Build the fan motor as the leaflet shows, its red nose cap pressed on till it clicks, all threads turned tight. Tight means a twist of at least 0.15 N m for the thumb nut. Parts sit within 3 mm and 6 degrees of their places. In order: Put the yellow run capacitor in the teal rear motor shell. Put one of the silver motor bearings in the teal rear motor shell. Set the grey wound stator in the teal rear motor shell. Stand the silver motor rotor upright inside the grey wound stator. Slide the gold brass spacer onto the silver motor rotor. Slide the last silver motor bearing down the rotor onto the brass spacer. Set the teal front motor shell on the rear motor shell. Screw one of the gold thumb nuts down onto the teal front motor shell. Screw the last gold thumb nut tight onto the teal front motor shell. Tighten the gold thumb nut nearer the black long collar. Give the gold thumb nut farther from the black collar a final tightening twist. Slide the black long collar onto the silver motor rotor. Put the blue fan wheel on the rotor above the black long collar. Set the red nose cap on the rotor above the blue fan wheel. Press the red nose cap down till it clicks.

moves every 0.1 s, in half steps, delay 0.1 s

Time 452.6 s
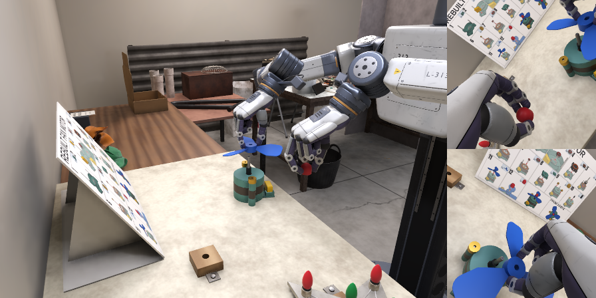C522 R515575453498600498405498470019t515521625i515564626m507545565r490543557l479541552e538549542 L543572408500600500600500502016t515469624i523437625m506437625r490457556l478458551e624522346

R499502490
R498502489
R498502489
R497502490
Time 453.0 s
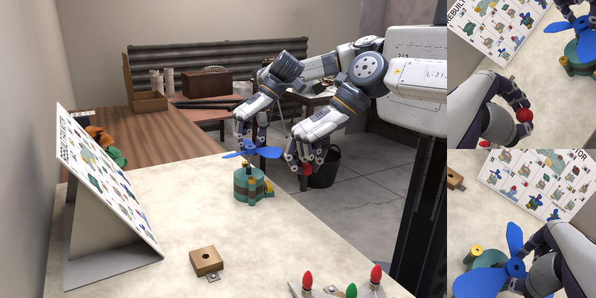C522 R515575450497600498405497469019t515521625i515564626m507545565r490543557l479541553e538550540 L543572408500600500600500502016t514469624i523438625m506437625r490457556l478458551e624522346

R497502490498498501500
R497502490
R498504491e498494494
R500506494
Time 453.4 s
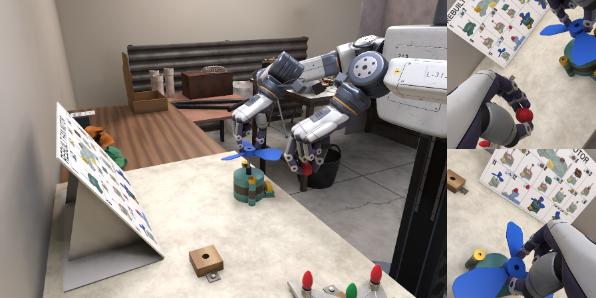C522 R514576448497600497405496468019t515521625i515564626m507545565r490543557l479541553e538550539 L543572408500600500600500502016t514469624i523438625m506437625r490457556l478458551e624522346

R500508497 Lt502487496
R500510500
R500510500
R500506500
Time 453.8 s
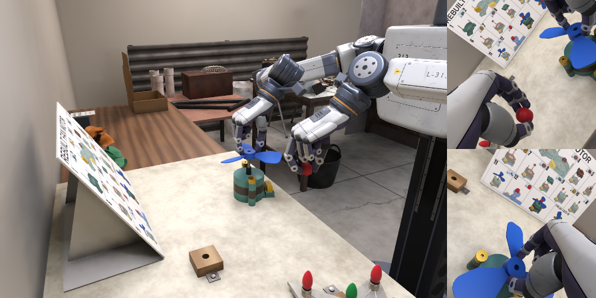C522 R514578447497600497405496468019t515521625i515564626m507545565r490543557l479541553e538550538 L543572408500600500600500502016t514469624i523438625m506437625r490457556l478458551e624522346

R500502500
hold
hold
R500516500
R500532500
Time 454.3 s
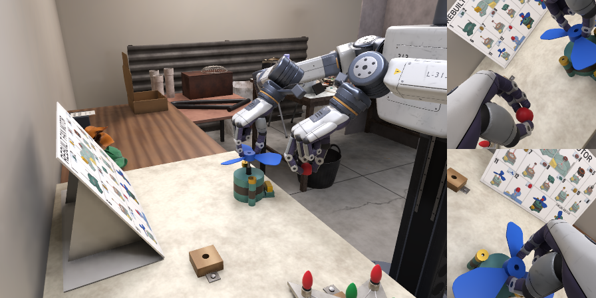C522 R514578447497600497405496468019t515521625i515564626m507545565r490543557l479541553e538550538 L543572408500600500600500502016t515469624i523438625m506437625r490457556l478458551e624522346

R498534501
R498522501
R500510500
hold
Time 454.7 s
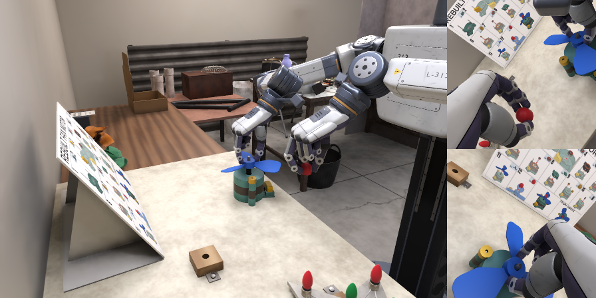C522 R514584447497600497405496468019t515521625i515564626m507545565r490543557l479541553e539553539 L543572408500600500600500502016t515469624i523438625m506437625r490457556l478458551e624522346

hold
R500504500t500505499i500496499
Rt500499500i500499500
Rt500498500i500502500
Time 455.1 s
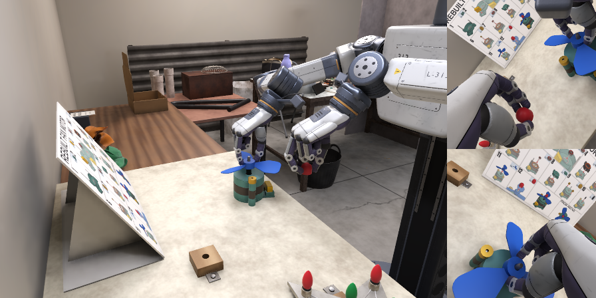C522 R514585447497600497405496468019t515521625i515564626m507545565r490543557l479541553e539553539 L543572408500600500600500502016t515469624i523438625m506437625r490457556l478458551e624522346

R500502500t500496500i500504500
Rt500494500i500511499m500500502r500499502l500500502
Rt500497500i500511499m500499505r500498503l500499504
Rt500503500i500505499m499499505r500497504
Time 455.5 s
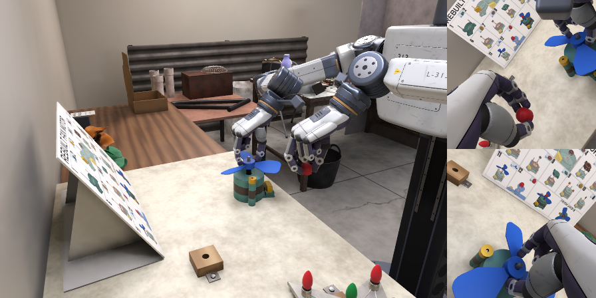C522 R514585447497600497405496468026t515516625i515569626m507545565r490542558l479541553e539553539 L543572408500600500600500502016t515469624i523438625m506437625r490457556l478458551e624522346

Rt500506500i500499500m499499505r500498504l500500503
R500488500t500502500i501500500m500500504l500500502
R500468500i500501500m500500503r500500502
R500452516500496500500i500501500m500500502r500500502l500500501 L498488501
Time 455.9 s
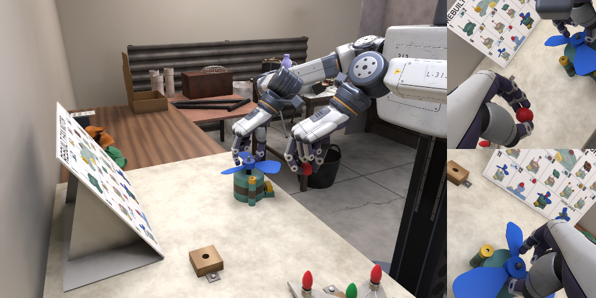C522 R514584447497600497405496468025t515519625i515574626m506544572r490539563l478540557e539553539 L543572408500600500600500502016t515469624i523438625m506437625r490457556l478458551e624522346

R501450544503486500500l500500501 L497468505
R500456571502478499500r500500502 L483464523
R499468588502474499500r500501502l501499501e524468601 L461480552503502500500
R497478595502472499500l501499501 L442500571
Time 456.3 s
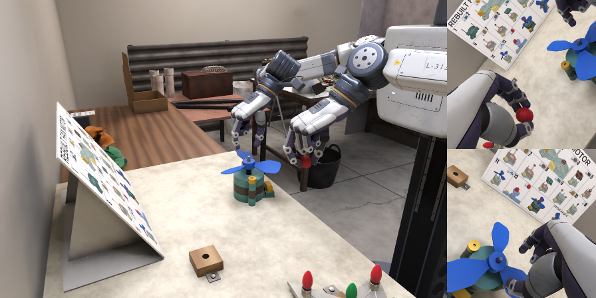C522 R514574455497600498409496460026t515518625i515576626m506544574r490539565l478540559e540548548 L542567410500600501600500502016t515469624i523438625m506437625r490457556l478458551e622520347

R497482595502472499500 L438512575503502500500e427500553
R500484592503472497500 L438514575503504500500e429500559
R500482592503470497500 L439512576504504502500e433506560
R501494578500476497500 L441514575e436510566
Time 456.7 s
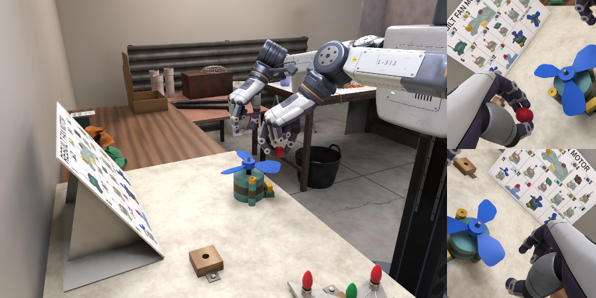C522 R514570475498600499419498442026t515518625i515576626m506544574r490540566l479539560e549542570 L529568426501600503600499500016t515469624i523438625m506437625r490457556l478458551e606520359

R500518552499484498500 L441518575501502502500e443514565
R498528525502492499500 L450528562503504500500e455516558
L469536535e476522531
Re500504500 L486534512e492520515
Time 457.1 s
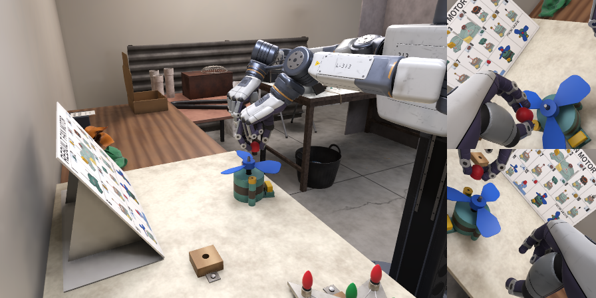C522 R514572488499600499427499432026t515518625i515576626m506544574r490540566l479539560e558538582 L517572442501600505600500497016t515469624i523438625m506437625r490457556l478458551e594522373

L498516501
R503500500 L501504502
hold
hold
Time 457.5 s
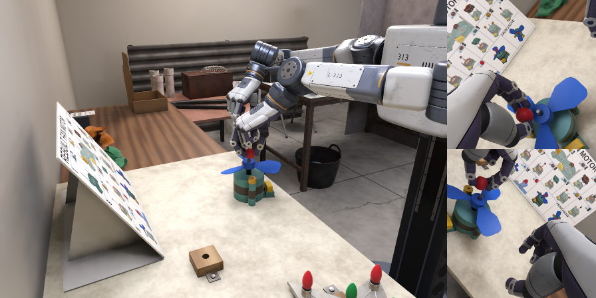C522 R514572488499600500427499431026t515518625i515576626m506544574r490540566l479539560e558539582 L516577443500600505600500497016t515469624i523438625m506437625r490457556l478458551e593525374

hold
L502500499
R499502498
Lt503487496
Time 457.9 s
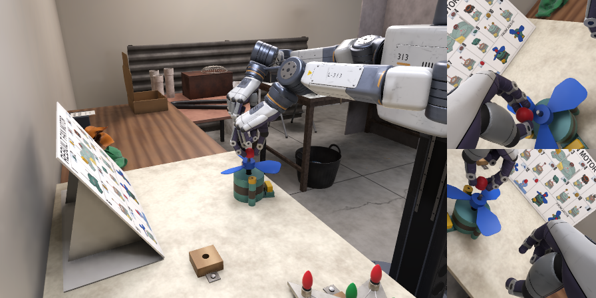C522 R514572488499600500427499432026t515518625i515576626m506544574r490540566l479539560e558539582 L516577443500600505600500497016t515469624i523438625m506437625r490457556l478458551e593525374

hold
hold
L500500503
L500502506
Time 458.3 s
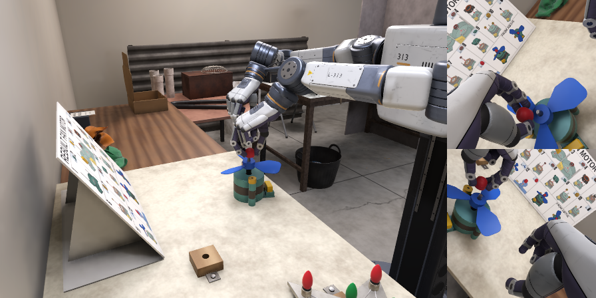C522 R514572487499600500427499432026t515518625i515576626m506544574r490540566l479539560e558539582 L516577443500600505600500497016t516469624i523437625m506437625r490457556l478458551e593525374

L498504510498500501500t500488496m500506498
L499504511
L499504511
L501504510
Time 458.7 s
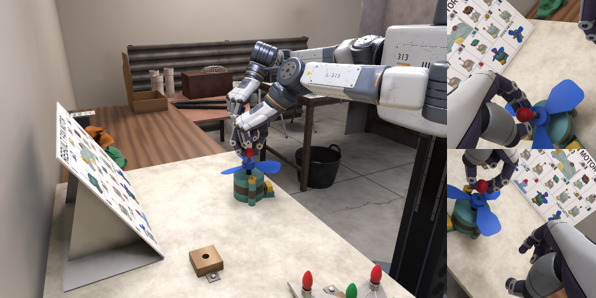C522 R514572487499600500427499432026t515518625i515576626m506544574r490540566l479539560e558539582 L515577445500600505600500497016t516469624i523437625m506437625r490457556l478458551e592525376

L499504508
L499506508
L499508508
L500510506
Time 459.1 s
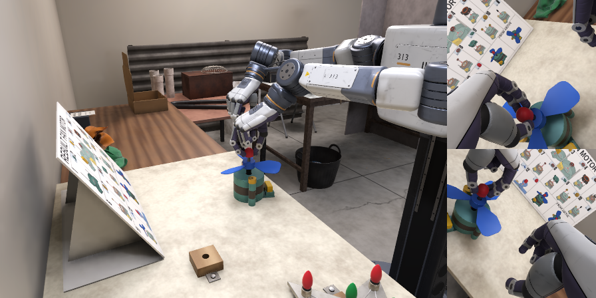C522 R514572487499600500427499432026t515518625i515576626m506544574r490540566l479539560e558539582 L515578447500600505600500497016t516469624i523437625m506437625r490457556l478458551e591526377

L500510500
L500512497
L500512500
L500512500
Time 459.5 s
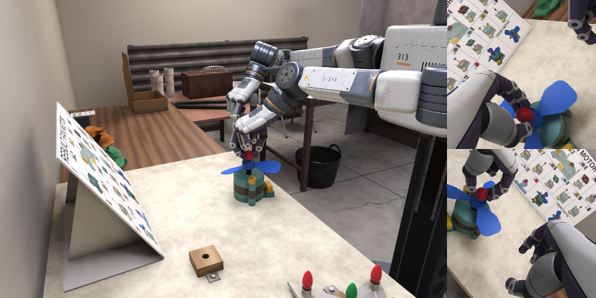C522 R514572487499600500427499432026t515518625i515576626m506544574r490540566l479539560e558539582 L515580447500600505600500497016t516469624i523437625m506437625r490457556l478458551e591527378

L500508500
hold
L500500500
hold
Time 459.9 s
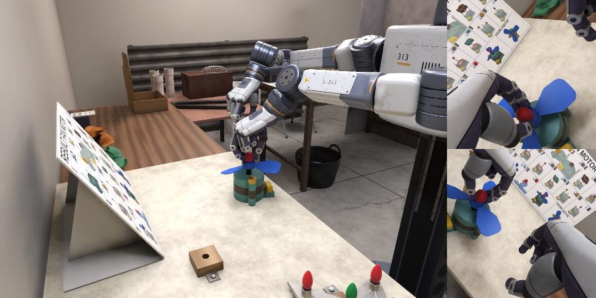C522 R514572487499600500427499432026t515518625i515576626m506544574r490540566l479539560e558539582 L515582448499600505600501497016t516469624i523437625m506437625r490457556l478458551e591528378

hold
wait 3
Lt500493498i500503499m500503499
Lt500499500i500501500m500501500
L500498500t500502500i500498500m500498500
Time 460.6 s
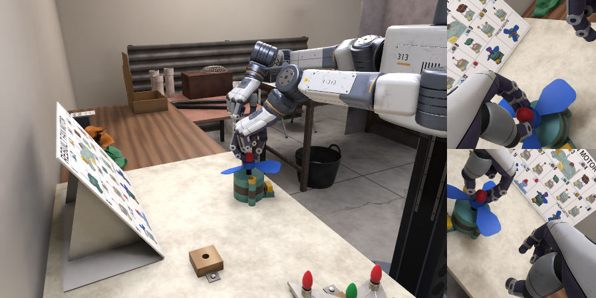C522 R514572487499600500427499432026t515518625i515576626m506544574r490540566l479539560e558539582 L515581448500600505600500497017t516469624i524437625m506437625r490457556l478458551e591528378

Lt500504500i500496500m500496500
Li500496500m500496500
Lm500497500
Lt500502500i500498500m500498500r500501502l500501501
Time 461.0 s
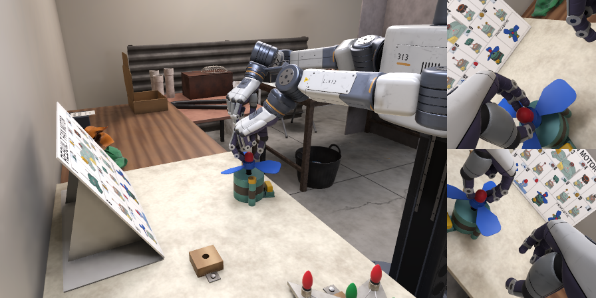C522 R514572487499600500427499432026t515518625i515576626m506544574r490540566l479539560e558539582 L515581448500600505600500497025t515473624i524433625m506433625r490457556l478458551e591528378

Lt500502500r500502506l501502505
L499494498t500496500i500504500m500504500r500503510l501502509
L499484498499500498500t500496500i500504500
L500476500497500500500i500504500m500504500
L501478502497500500500t500497500i500504500m500504500
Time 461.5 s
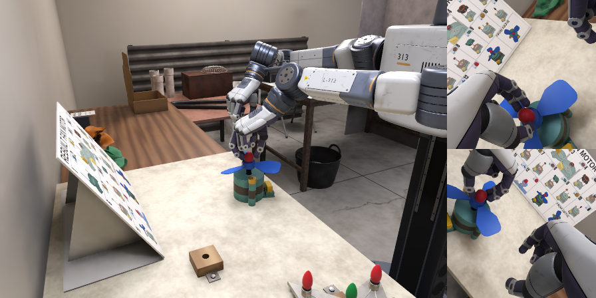C522 R514572487499600500427499432026t515518625i515576626m506544574r490540566l479539560e558539582 L515580447500600504600500497021t515471624i524435625m506435625r490460565l479461559e591527378

L501484502497500500500i500504500m500504500
L499488498494500500500t500497500i500504500m500504500
L499490498t499497500i500504500m500504500
Lt499497500i500504500m500504500
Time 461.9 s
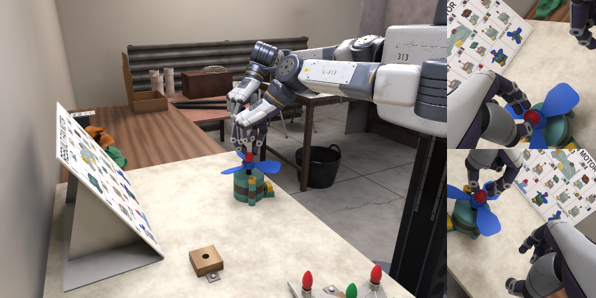C522 R514572487499600500427499432026t515518625i515576626m506544574r490540566l479539560e558539582 L515576447500600501600500497014t516468624i524440625m506440625r490460566l479461560e590524379

Lt500497500
Lt500497500
Li500502500m500501500
L500502503i500501500
L500508503t501490497i499505498m499505498r500500499l500500499
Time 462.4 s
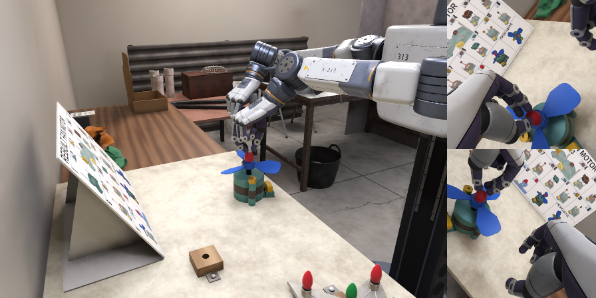C522 R514572487499600500427499432026t515518625i515576626m506544574r490540566l479539560e558539582 L515575447500600501600500497005t515464624i524444625m506444625r490460566l479461560e590524379

L500514503t500499500i500499500m500500501r501500500l501500500
L500520503t501492497i499504498m500504498r500500499l501500499
L501524502t501488495i499506498m500505497r500500497l501500497
L501532502t501490496i499506498m500504498
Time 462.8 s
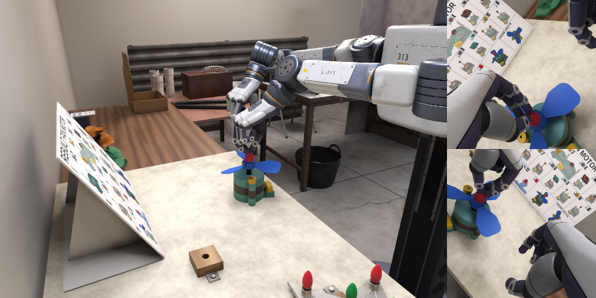C522 R514572487499600500427499432026t515518625i515576626m506544574r490540566l479539560e558539582 L515577448500600501600500497000t516459623i523446624m506447624r490460566l479461559e590525379

L501542502t500496499i500501500m500502500r500500497
L500550500t500499500i500500501m500501501r500499498l500500498
L500554500l500499498
Ll500499499
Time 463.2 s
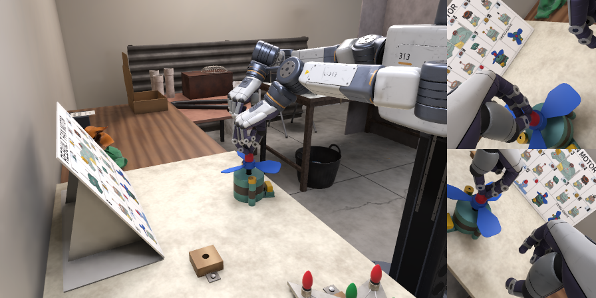C522 R515572488499600500427499432026t515518625i515576626m506544574r490540566l479539560e558539582 L515577448498600501600502497000t516459622i523448624m506446623r490460562l479461556e590526379

hold
hold
L500542500
L500530500e498502501
L498516501
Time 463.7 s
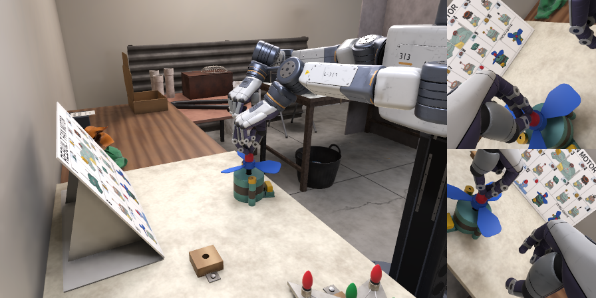C522 R515572488499600500427499432026t515518625i515576626m506544574r490540566l479539560e558539582 L515577448498600501600502497000t516459622i523448625m506446623r490459561l479460555e590526379

L500502503
L503480500t500501501i500497500m500497501r500500501l500501501
L508458493t500506501i500493500m500494501r500500502l500500502
L525444471500498500500t499521502i500479501m500480501l500500503
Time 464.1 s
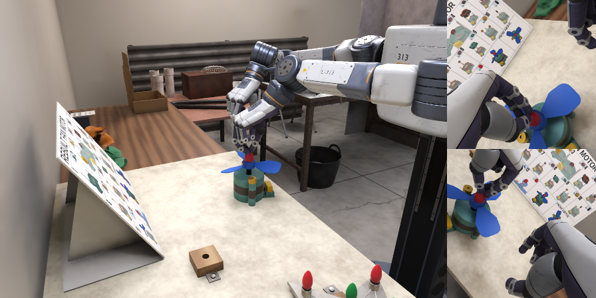C522 R514573487499600500427499432026t515518625i515576626m506544574r490540566l479539560e558539582 L515576448500600501600500497000t516459623i523447625m506446624r490459561l479460555e590524379

L545450445500496500500t499532501i500471501m500470501r500500502l500500502
L556456428500494500500t500529500i500472500m500472500r500500502e552470432
L561464424500494500500r500500502l500500501e559474431
L561468427500494500500r500500502e565482431
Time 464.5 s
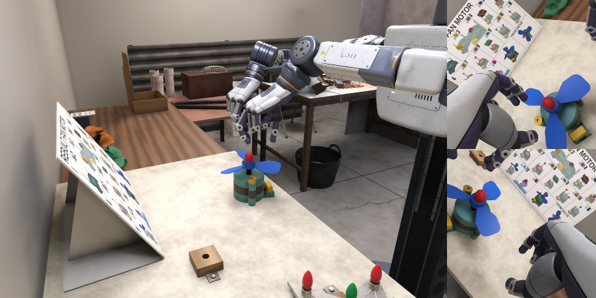C522 R514572487499600500427499432026t515518625i515576626m506544574r490540566l479539560e558539582 L523565438500600501600500500056t515488625i523418626m506417626r490459564l478460558e597518369

L561468427e569484436
L561468427500496497500l501501501
L559474428500494497500
L545496445
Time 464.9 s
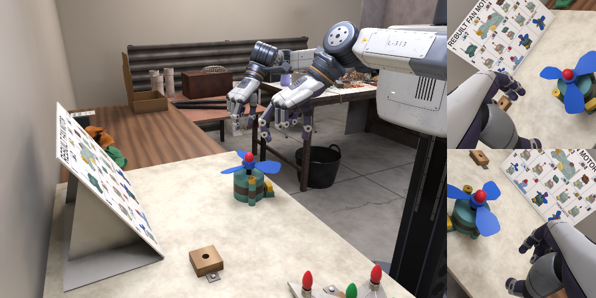C522 R514572488499600500427499432026t515518625i515576626m506544574r490540566l479539560e558539582 L536558422500600501600500503070t515496624i524411625m506411625r490459566l478460559e612515355

L528518468500498500500
L511520488
L502510496
hold
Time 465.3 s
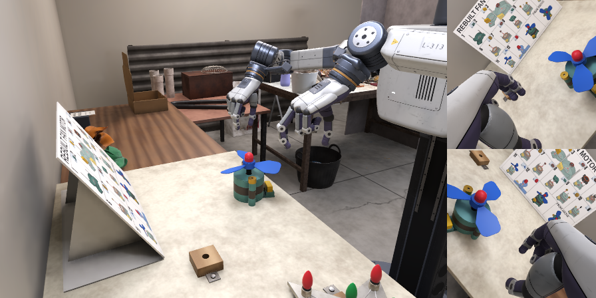C522 R514572487499600500427499432026t515518625i515576626m506544574r490540566l479539560e558539582 L543559413499600501600501505070t515496624i524411625m506411625r490459566l479461560e620516349

hold
hold
hold
L498500501
hold
